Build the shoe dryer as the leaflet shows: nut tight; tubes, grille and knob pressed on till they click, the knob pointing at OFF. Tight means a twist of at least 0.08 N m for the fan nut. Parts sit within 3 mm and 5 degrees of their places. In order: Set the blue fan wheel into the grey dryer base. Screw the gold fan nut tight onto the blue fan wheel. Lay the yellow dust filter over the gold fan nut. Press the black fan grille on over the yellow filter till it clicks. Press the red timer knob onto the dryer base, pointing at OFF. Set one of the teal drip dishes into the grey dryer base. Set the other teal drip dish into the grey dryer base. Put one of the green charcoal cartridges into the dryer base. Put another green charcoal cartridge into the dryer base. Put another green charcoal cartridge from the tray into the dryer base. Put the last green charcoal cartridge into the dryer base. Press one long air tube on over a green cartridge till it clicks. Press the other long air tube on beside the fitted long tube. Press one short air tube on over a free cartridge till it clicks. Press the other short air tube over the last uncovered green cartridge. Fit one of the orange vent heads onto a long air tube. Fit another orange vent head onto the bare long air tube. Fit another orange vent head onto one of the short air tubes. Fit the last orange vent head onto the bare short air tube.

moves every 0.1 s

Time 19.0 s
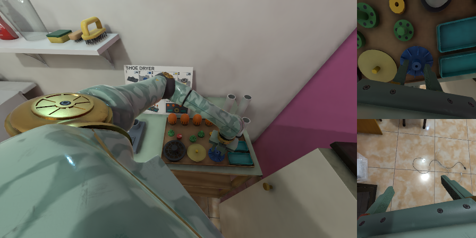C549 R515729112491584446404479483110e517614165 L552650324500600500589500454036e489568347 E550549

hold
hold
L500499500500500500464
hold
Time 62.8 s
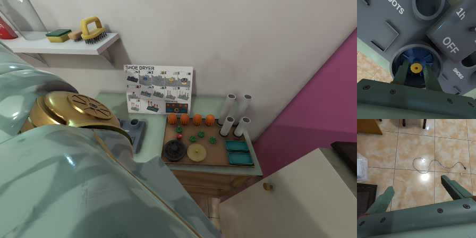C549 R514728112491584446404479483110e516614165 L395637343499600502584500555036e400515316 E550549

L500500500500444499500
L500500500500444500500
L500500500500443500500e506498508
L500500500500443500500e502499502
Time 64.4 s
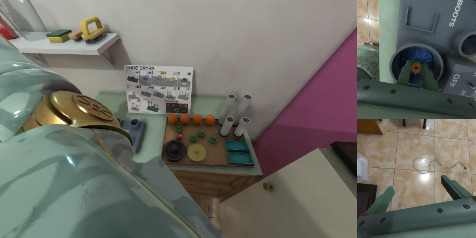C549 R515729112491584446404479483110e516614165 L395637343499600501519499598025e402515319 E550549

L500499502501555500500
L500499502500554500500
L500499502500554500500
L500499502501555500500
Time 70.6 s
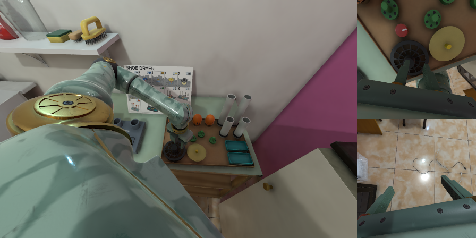C549 R515729112491584446404479483110e516614165 L506639328499600500578500437032e441557351 E550549

L548506494500482499500
L546506494501483499500
L539505495501485500500
L528503496500489500500
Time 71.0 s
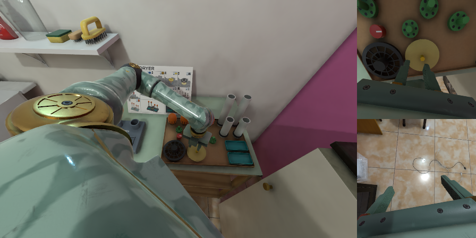C549 R514729112491584446404479483110e516614165 L524641326499600500590501457032e460563353 E550549

L516501498500494499500
hold
L501500500
L500500500500500500500
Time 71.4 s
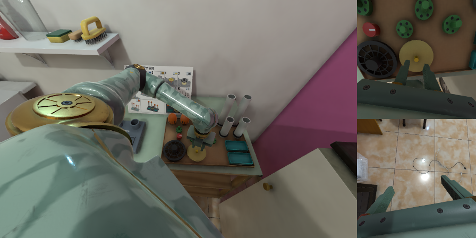C549 R515729112491584446404479483110e516614165 L527641326500600500592500460032e464564353 E550549

hold
hold
L499505501
L499512501
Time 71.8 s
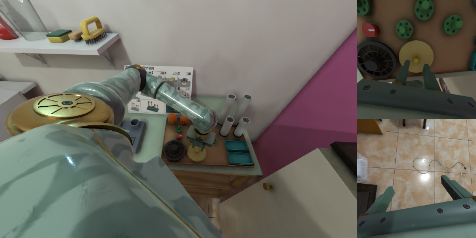C549 R515729112491584446404479483110e516614165 L527643326500600500592500460032e464564353 E550549

L499517501
L500518500
L500516500
L500513499
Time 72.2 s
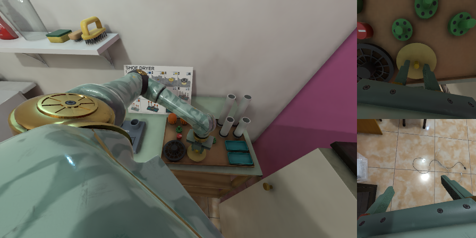C549 R515729112491584446404479483110e516614165 L527650326500600500592500460032e465568352 E550549

hold
L500502500
hold
L499500500500500500468
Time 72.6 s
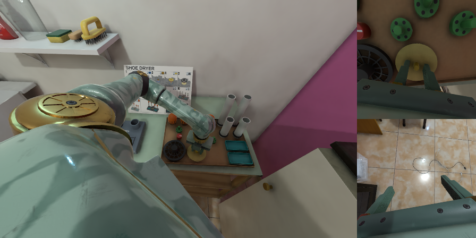C549 R515729112491584446404479483110e516614165 L527651326500600500592500460029e465569351 E550549

hold
hold
hold
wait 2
L500491500
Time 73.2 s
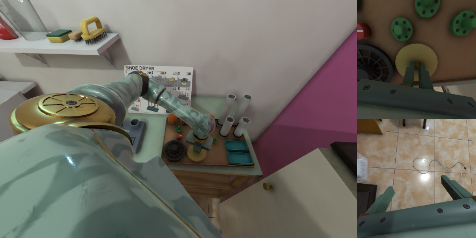C549 R515729112491584446404479483110e516614165 L527651326500600500592500460011e465569351 E550549

L499481501500499500500
L489472504500498500500
L475469507500496500500
L462473510500494499500
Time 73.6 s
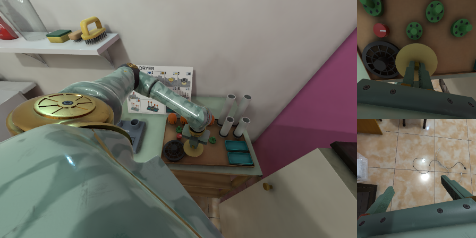C549 R515729112491584446404479483110e516614165 L520640328501600500593499464011e458563353 E550549

L453480512499493499500
L449484514499492500500
L448485514499492500500
L449486513500492500500
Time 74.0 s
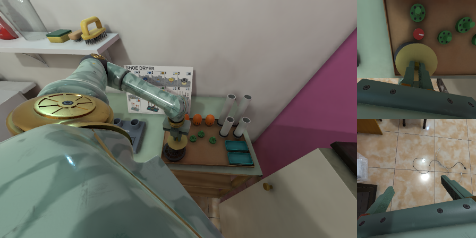C549 R515729112491584446404479483110e516614165 L499633334502600499597498474011e435554350 E550549

L448487512500492499500
L448488512500492499500
L447489511500492499500
L447490509500492500500e455476460
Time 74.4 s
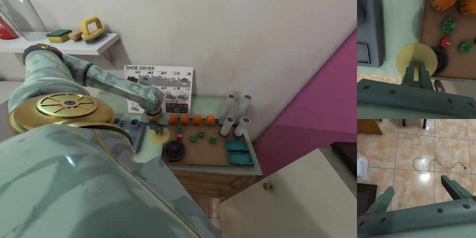C549 R515729112491584446404479483110e516614165 L477628339504600500599496486011e412543337 E550549

L447491508500492500500e458477456
L447491507500492499500e464479453
L446492507500491499500e470480452
L446493506500491499500e475481452
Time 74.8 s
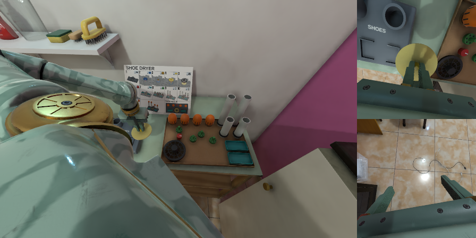C549 R515729112491584446404479483110e516614165 L455625342506600501600494498011e396534318 E550549

L446494505500492499500e480483453
L446495503500492499500e485486456
L445496502500491499500e489489459
L444497501500491500500e491492462
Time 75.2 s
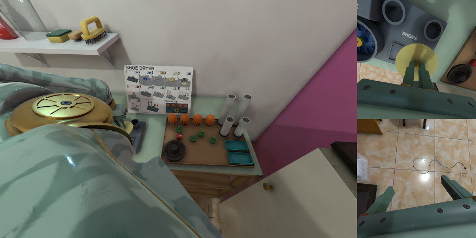C549 R515729112491584446404479483110e516614165 L431623343508600501599492510011e389527299 E550549

L445498500500492500500e493496465
L446499499500492499500e495499468
L446500499500492499500
L448503498500492499500e500493486
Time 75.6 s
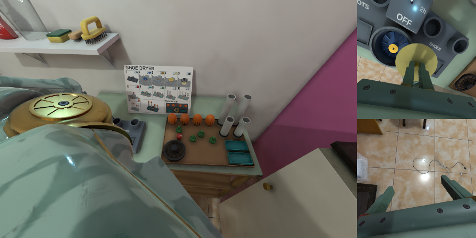C549 R515729112491584446404479483110e516614165 L409622343509600502597490522011e387527285 E550549

L453507498500493500500e502488498
L467511499501495500500e503489508
L481512499501497500500e503494511
L492508499
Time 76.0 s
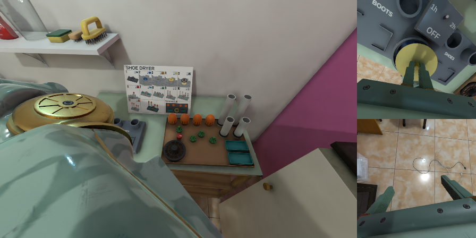C549 R515729112491584446404479483110e516614165 L396627342510599504595489528011e388523287 E550549

hold
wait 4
L501500500
hold
hold
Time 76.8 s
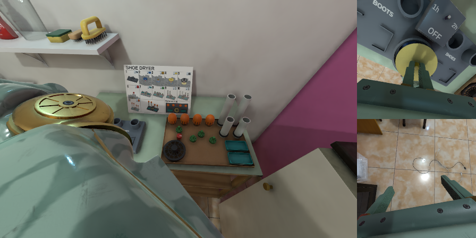C549 R515728112491584446404479483110e516614165 L396627342510599504595490528011e388523287 E550549

hold
L500500501499500501500
L500502502
L500504503499500501500
L500505502
